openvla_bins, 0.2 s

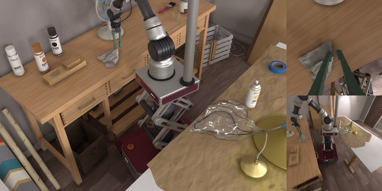R -183 -362 2112, 3 72 70, 90 -32 29, 16. Camera 2111, -3 -72 -69

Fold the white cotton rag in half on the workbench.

120 131 111 126 111 112 53
